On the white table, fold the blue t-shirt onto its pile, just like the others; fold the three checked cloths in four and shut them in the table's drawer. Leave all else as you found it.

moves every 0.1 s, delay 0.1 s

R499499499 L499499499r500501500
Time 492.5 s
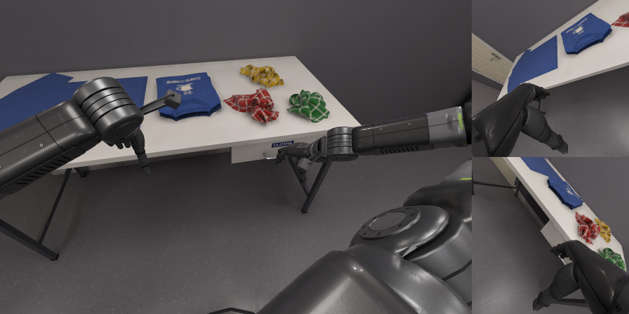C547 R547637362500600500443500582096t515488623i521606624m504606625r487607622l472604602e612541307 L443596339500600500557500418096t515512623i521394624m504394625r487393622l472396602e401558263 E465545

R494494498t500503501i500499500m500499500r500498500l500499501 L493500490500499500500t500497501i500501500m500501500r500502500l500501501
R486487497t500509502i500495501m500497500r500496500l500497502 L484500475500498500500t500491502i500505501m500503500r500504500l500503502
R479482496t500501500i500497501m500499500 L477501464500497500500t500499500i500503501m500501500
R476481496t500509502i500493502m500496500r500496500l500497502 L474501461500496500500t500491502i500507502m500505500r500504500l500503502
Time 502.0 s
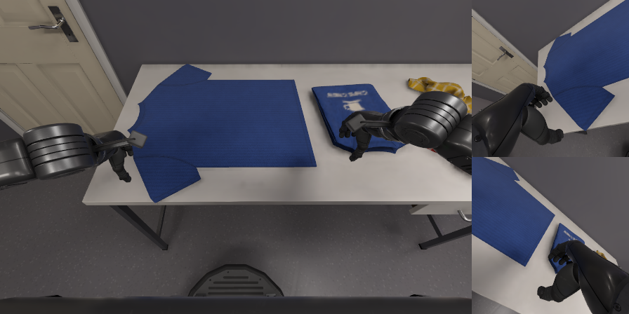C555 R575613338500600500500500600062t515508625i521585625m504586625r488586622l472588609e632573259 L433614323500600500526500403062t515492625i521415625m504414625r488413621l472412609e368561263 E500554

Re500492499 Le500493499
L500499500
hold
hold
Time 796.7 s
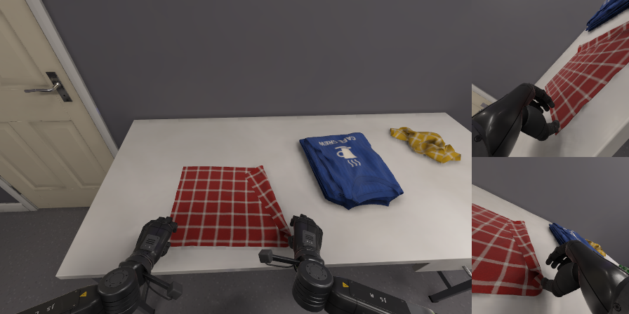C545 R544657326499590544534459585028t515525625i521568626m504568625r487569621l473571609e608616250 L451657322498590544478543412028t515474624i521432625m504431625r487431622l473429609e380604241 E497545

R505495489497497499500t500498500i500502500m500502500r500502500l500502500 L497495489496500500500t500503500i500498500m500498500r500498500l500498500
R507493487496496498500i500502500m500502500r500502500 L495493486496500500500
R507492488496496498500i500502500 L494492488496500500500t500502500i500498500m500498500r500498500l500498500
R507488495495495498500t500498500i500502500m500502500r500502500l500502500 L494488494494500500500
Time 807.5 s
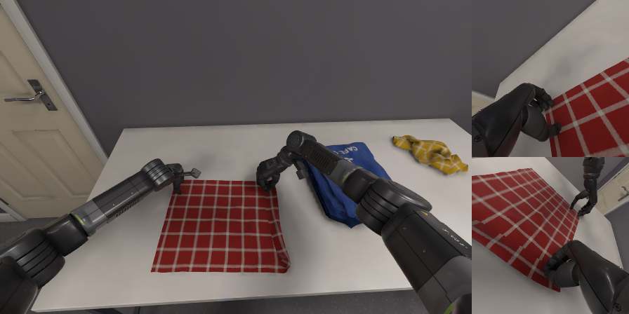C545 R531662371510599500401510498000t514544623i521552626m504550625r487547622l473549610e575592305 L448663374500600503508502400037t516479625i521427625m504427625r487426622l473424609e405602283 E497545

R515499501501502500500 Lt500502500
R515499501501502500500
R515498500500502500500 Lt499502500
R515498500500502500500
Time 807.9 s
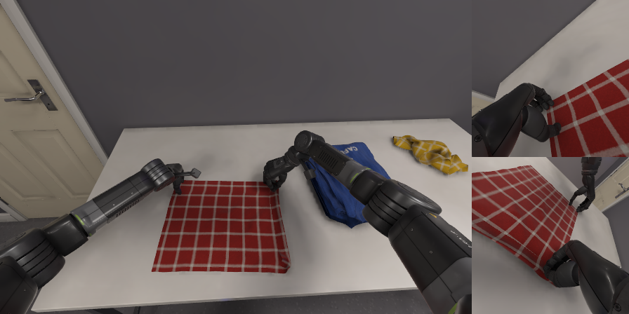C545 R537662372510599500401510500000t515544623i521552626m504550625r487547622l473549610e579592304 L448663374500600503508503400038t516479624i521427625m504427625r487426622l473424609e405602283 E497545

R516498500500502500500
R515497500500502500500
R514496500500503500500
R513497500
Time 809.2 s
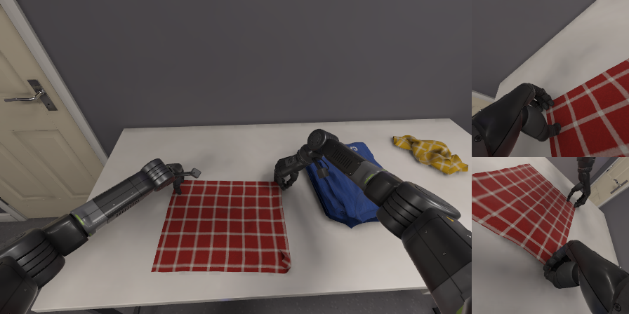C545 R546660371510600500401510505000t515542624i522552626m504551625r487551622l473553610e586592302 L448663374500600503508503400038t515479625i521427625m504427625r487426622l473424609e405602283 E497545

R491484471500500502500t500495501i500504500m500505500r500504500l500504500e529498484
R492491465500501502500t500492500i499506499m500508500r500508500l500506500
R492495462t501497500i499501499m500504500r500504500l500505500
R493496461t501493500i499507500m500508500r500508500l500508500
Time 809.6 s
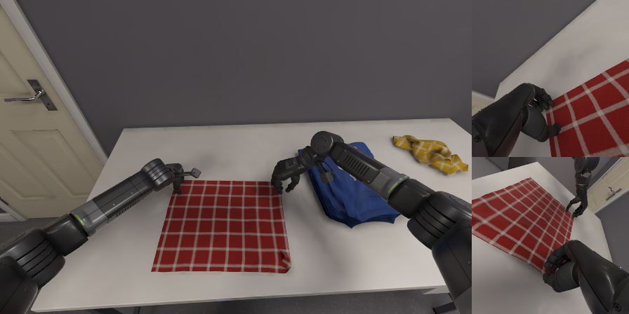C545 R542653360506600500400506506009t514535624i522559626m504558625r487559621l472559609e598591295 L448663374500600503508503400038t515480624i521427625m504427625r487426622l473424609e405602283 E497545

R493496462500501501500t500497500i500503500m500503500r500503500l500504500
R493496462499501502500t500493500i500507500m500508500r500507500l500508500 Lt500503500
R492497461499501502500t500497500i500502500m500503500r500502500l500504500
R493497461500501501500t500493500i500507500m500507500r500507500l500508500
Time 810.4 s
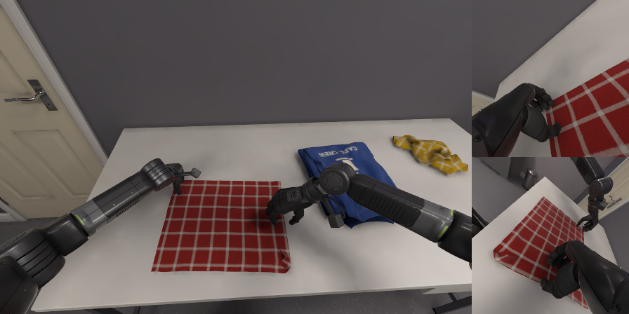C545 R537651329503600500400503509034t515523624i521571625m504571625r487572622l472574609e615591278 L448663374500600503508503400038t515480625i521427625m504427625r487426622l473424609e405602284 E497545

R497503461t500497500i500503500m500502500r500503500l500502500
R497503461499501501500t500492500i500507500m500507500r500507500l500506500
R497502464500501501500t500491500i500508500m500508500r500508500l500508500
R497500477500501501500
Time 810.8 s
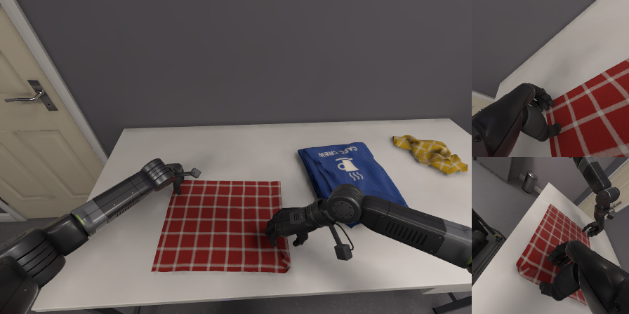C545 R535653314501600500401501511046t515517624i521577625m504577625r487578622l472580609e621590270 L448663374500600503508503400038t515480625i521427625m504427625r487426622l473424609e405602284 E497545

Lt501502500
hold
hold
hold
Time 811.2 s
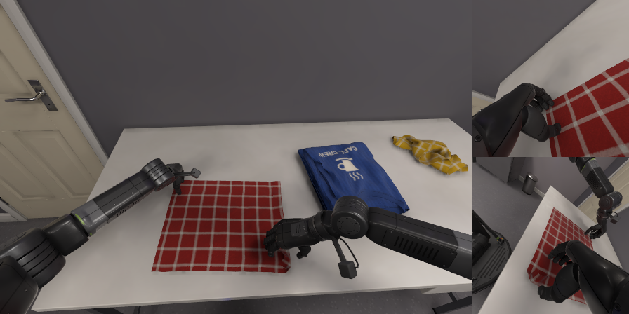C545 R535653308500600500401500512060t515509624i521584625m504584625r487585622l472587609e623589267 L448663374500600503508503400038t515480625i521427625m504427625r487426622l473424609e405602284 E497545

hold
hold
R499500500
Lt500501500
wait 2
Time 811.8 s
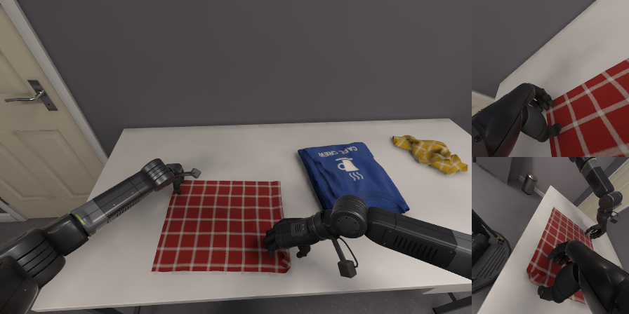C545 R535653308500600500401500512060t515509624i521584625m504584625r487585622l472587609e623589267 L448663374500600503508503400038t515480624i521427625m504427625r487426622l473424609e405602284 E497545

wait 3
R502507501500494500500
R503515503500488500500
R504518504500486500500 Lt501501500
R504515503500489500500
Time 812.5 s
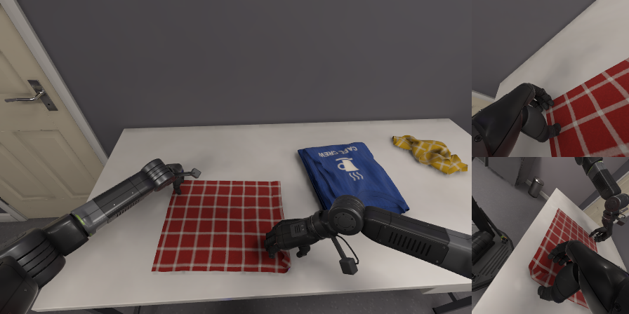C545 R536657309500600500400500502060t515509624i521584625m504584625r487585622l472587609e622590268 L448663374500600503508503400038t515480624i521427625m504427625r487426622l473424609e405602284 E497545

R505511501500493500500 Lt501500500
R506508500500496500500
R508505500500497500500
R510503500
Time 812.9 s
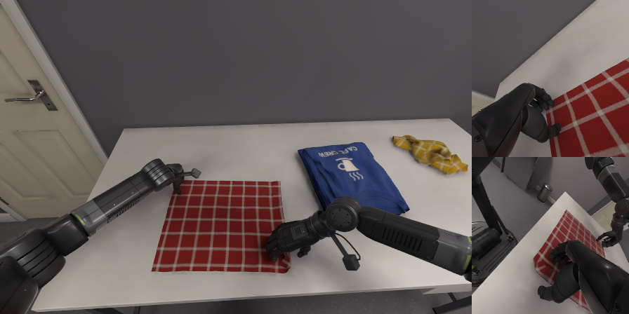C545 R538662310500600500400500492060t515509624i521584625m504584625r487585622l472587609e620592269 L448663374500600503508503400038t515480624i521427625m504427625r487426622l473424609e405602284 E497545

R511501500
R512500500
R513499500
R513499500
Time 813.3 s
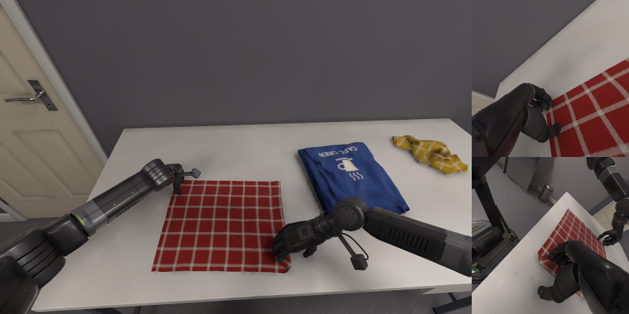C545 R543662310500600500400500491060t515509624i521584625m504584625r487585622l472587609e622591268 L448663374500600503508503400038t515480624i521427625m504427625r487426622l473424609e405602284 E497545

R513499499
R513499499
R514498500
R513498500
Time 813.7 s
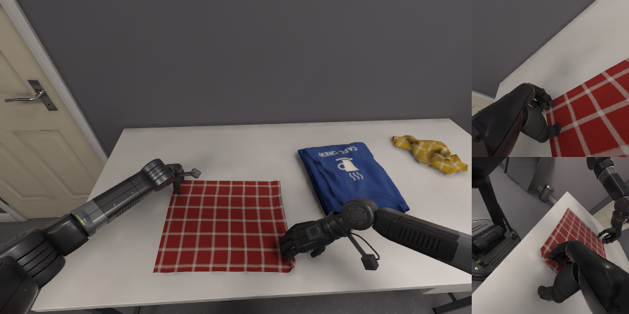C545 R548662310500600500400500491060t515509624i521584625m504584625r487585622l472587609e624588265 L448663374500600503508503400038t515480624i521427625m504427625r487426622l473424609e405602284 E497545

R513498499 Lt501500501
R512499499
R508499499
hold
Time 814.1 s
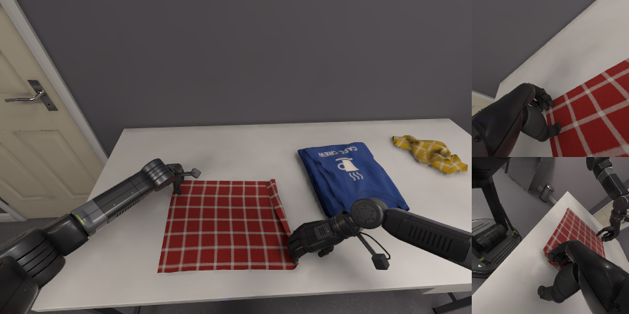C545 R554662310500600500400500491060t515509624i521584625m504585625r487585622l472587609e626586263 L448663374500600503508503400038t515480625i521427625m504427625r487426622l473424609e405602284 E497545

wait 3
R499499500
hold
R500496500
R501493500m501499500 Lt500500499
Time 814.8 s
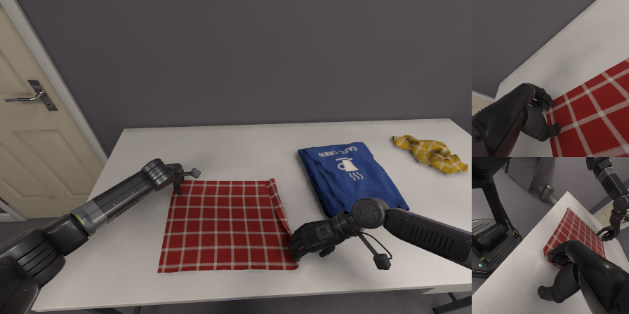C545 R554662310500600500400500491060t515509624i521584625m504585625r487585622l472587609e626586263 L448663374500600503508503400038t515480625i521427625m504427625r487426622l473424609e405602284 E497545

R503493501
R505495501
R507497501m499500500
R508498501
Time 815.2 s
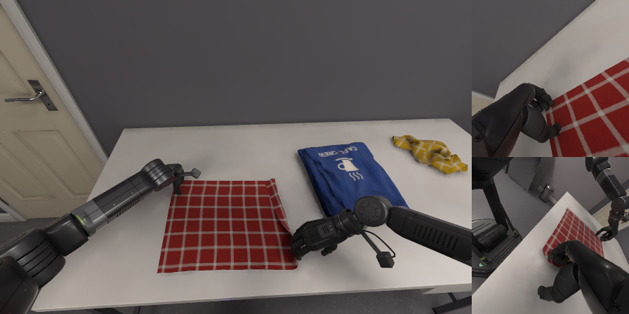C545 R555660310500600500400500491060t515509624i521584625m505584625r487585622l472587609e627584263 L448663374500600502508502400038t515480624i521427625m504427625r487426622l473424609e405602284 E497545

R508500501
R507501501 Lt501500501
R507502501
R507503501
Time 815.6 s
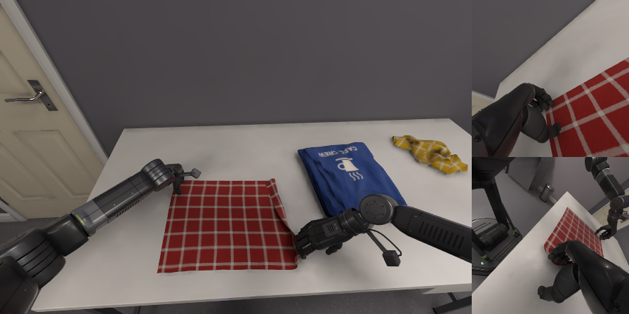C545 R558660311500600500400500491060t515509624i521584625m504584625r487585622l472587609e628583262 L448663374500600503508503400038t515480624i521427625m504427625r487426622l473424609e405602284 E497545

R507504501
R506504501 Lt501500500
hold
R501500500
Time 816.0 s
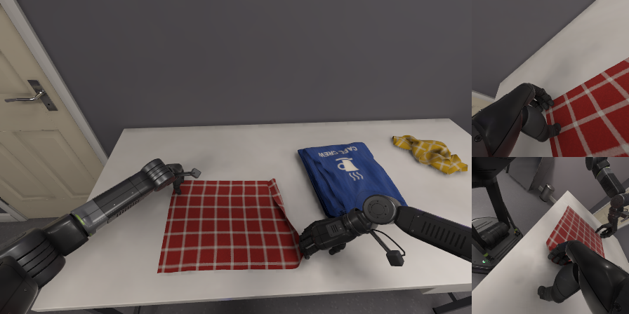C545 R562662312500600500400500491060t515509624i521584625m504584625r487585622l472587609e628583261 L448663374500600503508503400038t515480625i521427625m504427625r487426622l473424609e405602284 E497545

hold
hold
hold
hold
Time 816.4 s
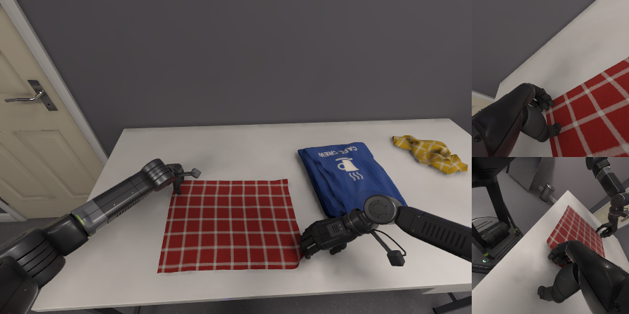C545 R562662312500600500400500491060t515509624i521584625m504584625r487585622l472587609e628583261 L448663374500600503508503400038t515480624i521427625m504427625r487426622l473424609e405602284 E497545

hold
R500494500
R500489500
R499486500
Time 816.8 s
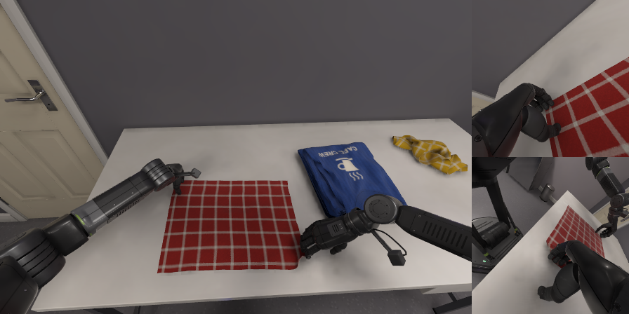C545 R562660312500600500400500491060t515509624i521584625m504584625r487585622l472587609e628583261 L448663374500600503508502400038t515480624i521427625m504427625r487426622l473424609e405602284 E497545

R498487498
R496488496
R495490494
R493490493
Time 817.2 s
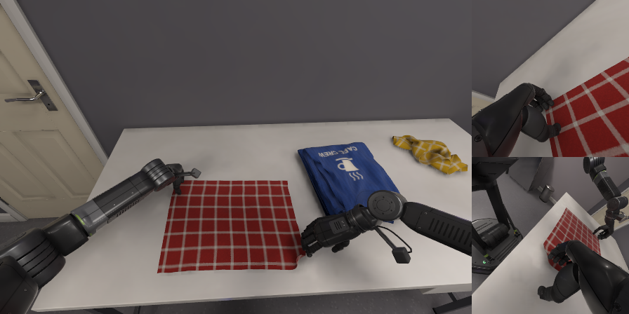C545 R561656311500600500400500491060t515509624i521584625m504584625r487585622l472587609e629581260 L448663374500600503508502400038t515480624i521427625m504427625r487426622l473424609e405602284 E497545

R493491493
R495493495
hold
hold
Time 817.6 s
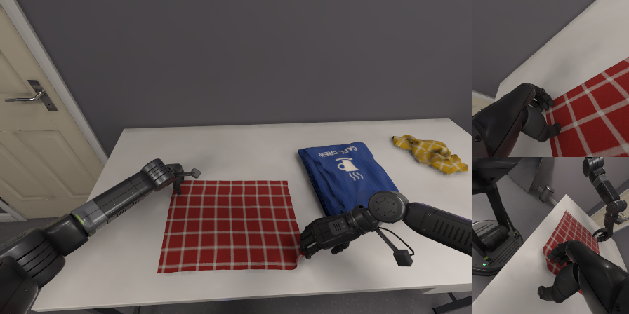C545 R559653309500600500400500491060t515509624i521584625m504584625r487585622l472587609e630579259 L448663374500600503508503400038t515480624i521427625m504427625r487426622l473424609e405602284 E497545

hold
R494499503e498500506
R489498506
R486497508
R486499507
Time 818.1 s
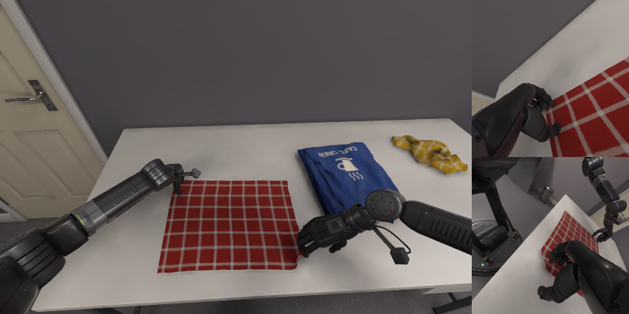C545 R557653310500600500400500491060t515509624i521584625m504584625r487585622l472587609e629579261 L448663374500600503508503400038t515480624i521427625m504427625r487426622l473424609e405602284 E497545

R486501506
R487504506
R489507504
R493509502
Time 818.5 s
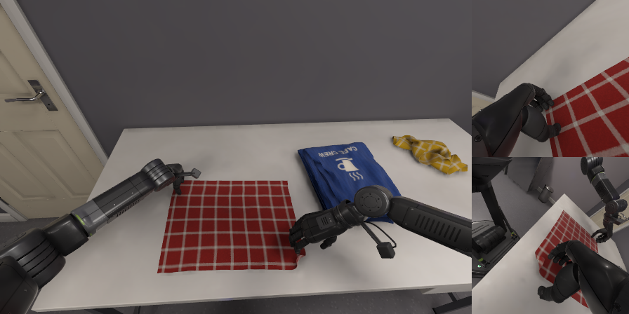C545 R552654313500600500400500491060t515509624i521584625m504584625r487585622l472587609e626583265 L448663374500600503508502400038t515480624i521427625m504427625r487426622l473424609e405602284 E497545

R497509498
R502509496 Lt501499500
R505507493
R508505491
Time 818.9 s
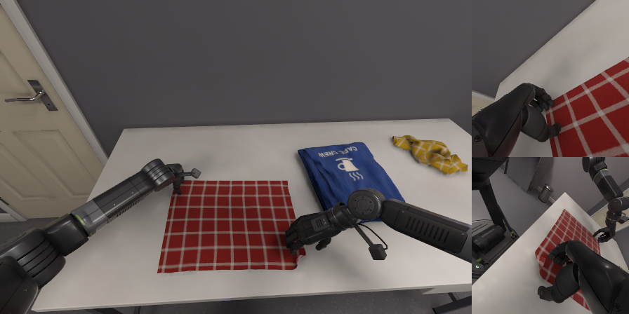C545 R551657313500600500400500491060t515509624i521584625m504584625r487585622l472587609e625585266 L448663374500600502508502400038t515480624i521427625m504427625r487426622l473424609e405602284 E497545

R510503489
R511501489
R510501489
R510501489
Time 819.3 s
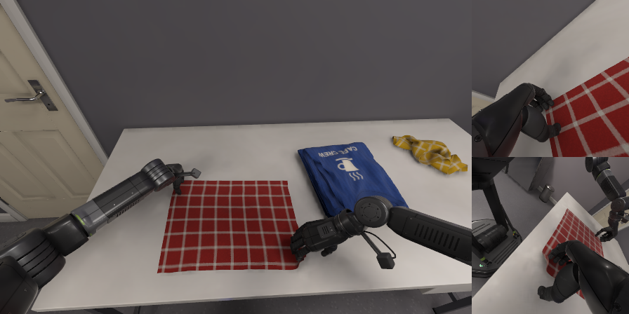C545 R555659309500600500400500491060t515509624i521584625m504584625r487585622l472587609e627583262 L448663374500600502508502400038t515480624i521427625m504427625r487426622l473424609e405602284 E497545

R511502489
R511502489
R510503490
R509503491
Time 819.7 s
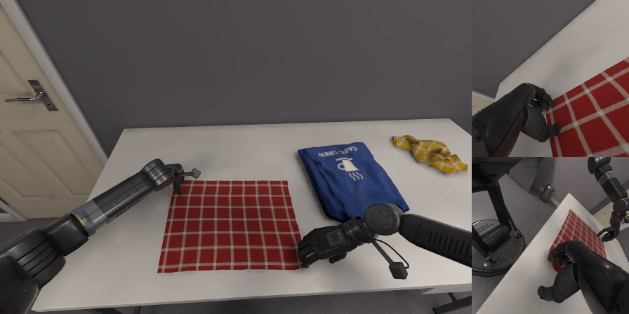C545 R560660305500600500400500491060t515509624i521584625m504584625r487585622l472587609e630580258 L448663374500600503508502400038t515480624i521427625m504427625r487426622l473424609e405602284 E497545

R506502494
hold
R499499499
Lt501500501
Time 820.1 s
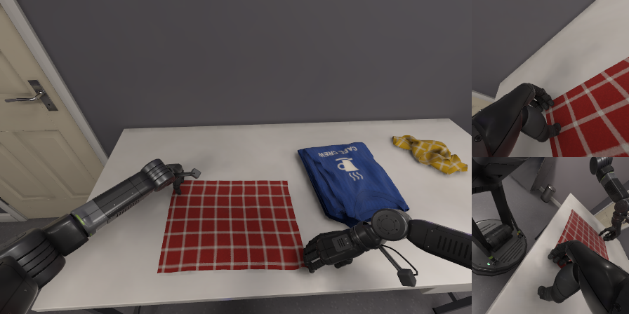C545 R562661302500600500400500491060t515509624i521584625m504584625r487585622l472587609e631579256 L448663374500600503508503400038t515480624i521427625m504427625r487426622l473424609e405602284 E497545

hold
R497492503500503500500t500502500i500499500m500499500r500499500l500499500
R494481509500508500500
R492475516500513500500t500503500r500495500l500495500
R491479521500516500500t501508500i500497500m500498500r500494500l500494500
R490485524500518500500t500502500i500499500m501500500r500497500l500497500 Lt501500499
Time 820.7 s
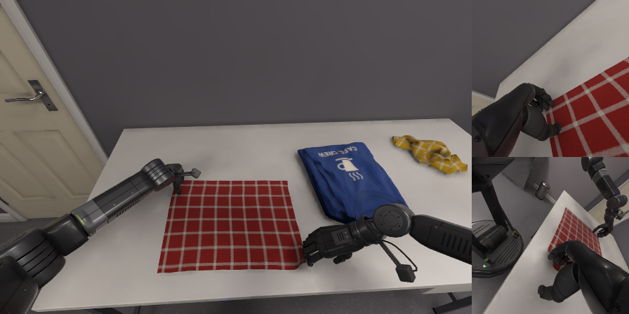C545 R561656306500600500400500501058t515511624i521583625m504583625r487583622l472585609e632577256 L448663374500600503508503400038t515480625i521427625m504427625r487426622l473424609e405602284 E497545

R490489525500519500500t500505500i500497500m500498500r500497500l500497500
R490491526500519500500t500499500m500498500r500501500l500502500
R490492526501518500500
R490492526501518500500t500500501m500499500r500501500l500501500
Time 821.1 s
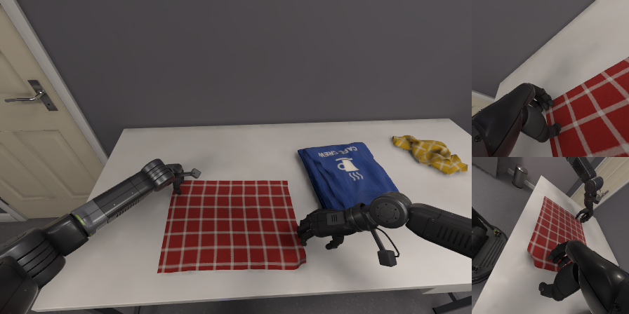C545 R557651316500600499404500526050t515516624i521580625m504581625r487579622l472580609e631578259 L448663374500600503508502400038t515480624i521427625m504427625r487426622l473424609e405602284 E497545

R490492526500519500500t500499500i500499500m500499500
R490492526500519500500t500502500r500499500l500499500
R490492526501519500500t500506500i500496500m500498500
R491494525501518499500t500501500i500499500m500499500r500498500l500499500
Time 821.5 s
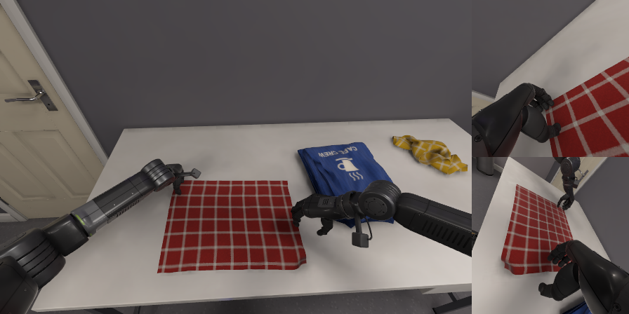C545 R553648327499600500414500551050t515515624i521579625m504580625r487580622l472581609e628581263 L448663374500600503508503400038t515480624i521427625m504427625r487426622l473424609e405602284 E497545

R492496526500518500500t500505500i500497500m500498500e490510514 Lt500500501
R493498527500519500500t500499500i500499500m500498500l500498500
R495501527500519500500r500499500
R495502527501518500500m500498500r500499500
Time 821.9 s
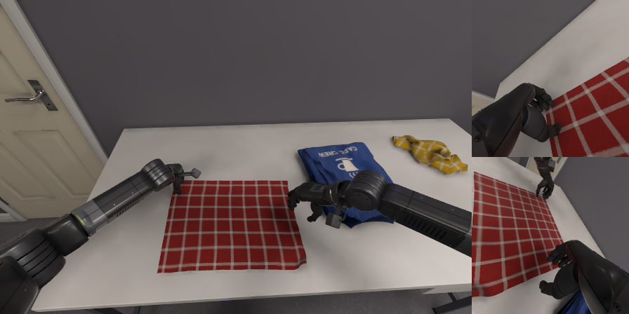C545 R550647337500600500430500571043t515519624i521576626m504578625r487578622l472580609e624586268 L448663374500600503508503400038t515480625i521427625m504427625r487426622l473424609e405602284 E497545

R495503527501518500500r500499500
R495503527501518500500t500502500i500498500m500499500r500498500l500499500
R495503527501519500500t500507499i500496499
R496503527501519500500t500502500i500498500m500499500l500498500 Lt501500500
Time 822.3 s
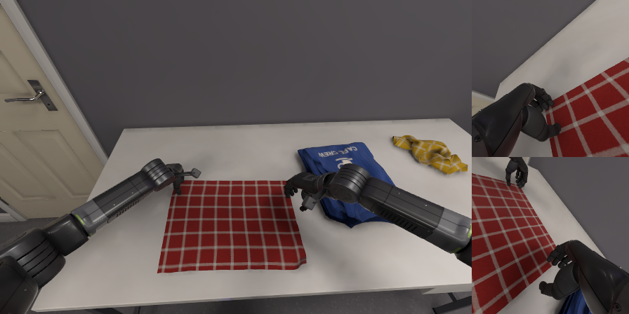C545 R549648349499600500450499587043t515518624i521576626m504576625r487577622l472579609e617592274 L448663374500600503508502400038t515480625i521427625m504427625r487426622l473424609e405602284 E497545

R495503527501519500500t500499500r500499500
R495504527501518500500t500498500m500498500r500499500
R495506527501518499500r500499500
R496511528501518499500
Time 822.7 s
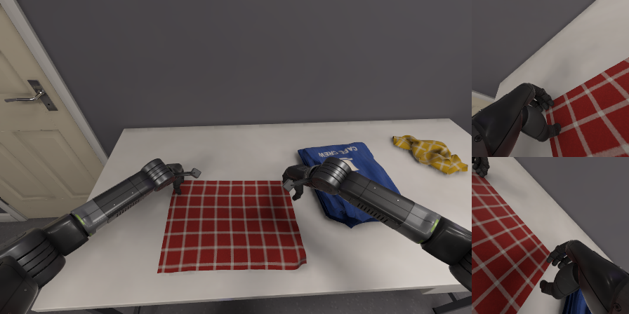C545 R547650360499600501475499597040t515520624i521574625m504575625r487575622l472577609e609599279 L448663374500600502508502400038t515480625i521427625m504427625r487426622l473424609e405602284 E497545

R497517528501518500500 Lt501500499
R498517522502514500500
R498509511
Lt500499500
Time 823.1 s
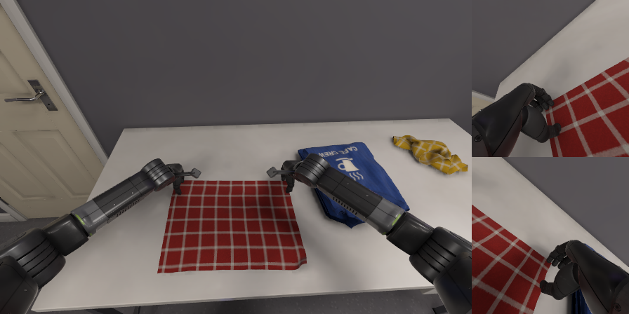C545 R546656371500600502499498600039t515520624i521574626m504574625r487575622l472577609e598604285 L448663374500600502508502400039t515481624i521427625m504427625r487426622l473424609e405602284 E497545

Lt500497500i500501500m500501500r500504500l500504500
R501499498500500500500 Lt500493500i500503500m500502500r500506500l500505500
R500500499 Lt501490499i500505499m500503499l500505500
R499506499e499499502 Lt500492499r500503500
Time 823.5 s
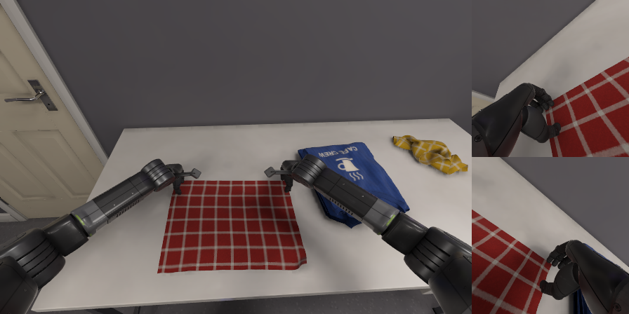C545 R546657372500600503500497600039t515520624i521574626m504574625r487575622l472577609e597605285 L448663374500600502508502400036t515478624i521428625m504428625r487430622l473428609e405602284 E497545

R497511499 Lt500497500i500502500m500502500r500503500l500503500
R497512499 Lt500501501l500503500
R498510499 Lt500502501r500502500
R499508499 Lm500501500r500502500l500502500
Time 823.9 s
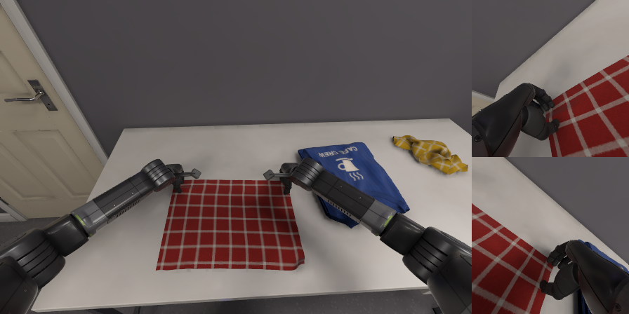C545 R545661372500600503500497600039t515520624i521574626m504574625r487575622l472577609e596605285 L448663374500600503508503400026t515472623i521431625m504430625r487434622l472432610e405602284 E497545

R499507499 L499502498m500502500r500502500l500502500
Lt500503500
R500502499 Lr500501500
Rt501500501 Lr500501500l500501500
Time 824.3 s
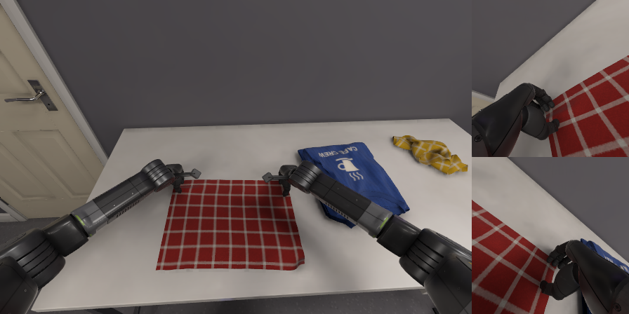C545 R545663372500600503500497600040t514519624i521574626m504574625r487575622l472577609e595606285 L448663374500600503508503400025t516472623i521431625m504432625r487436622l472434610e405602284 E497545

Lt499503501
hold
Rt501503500i500498500m500498500r500498500l501498500
Rt501505500i500497500m500499500r500493500l501493500 Li500499500m500499500r500498500l500498500
R500502497t501503500m500498500r500498500l500499500 Lt500504501m500498501r500495500l500495500
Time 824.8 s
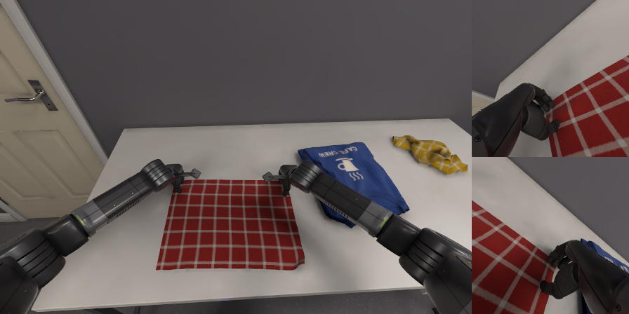C545 R545663373500600503500497600039t514519625i521573626m504573625r487573622l472576609e595606286 L448663374500600503508503400025t516473623i521432625m504432625r487437622l472435610e405602284 E497545

Rt501504500i500498500m500499500r500495500l500496500 L500502497r500493500l500493500
R501502497t501509498i500496499m500497499r500496500l500495500 Lt499502501i500501500m499500500r500496500l500496500
Rt501501500i500499500m500500501r500499500l500498500 L499502496499499501500t499502501
R500502497500500500500t501504499i500497499m500499500r500498500l500497500 Lt500501501m500502500r500502500l500502500
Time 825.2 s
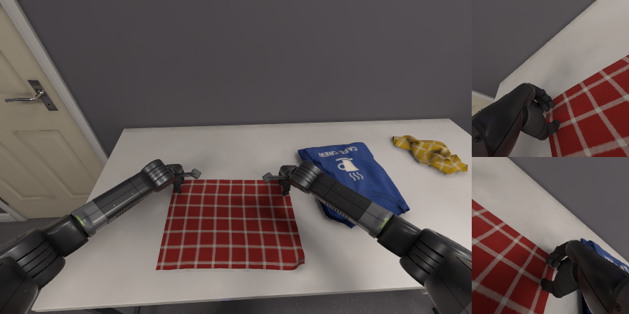C545 R545663372500600503500497600029t515526624i521569625m504571625r487567622l472570610e595606285 L448663374500600503508503400027t515473624i521431625m504431625r487431622l472429610e405602284 E497545

Rt500499500i500499500m500499500r500501500l500500499 L500502497t500498500r500506500l500505500
R500501497499500500500t500500501r500497500l500497500 L500502497t500492498i500503499m501503499l500505500
R501501497t501506500i500498500m500498500 L500502496t501486497i500507499m500504499l500504500
R501501497t501511498i500494499m500496499 Lt501487497m500504499r500502500
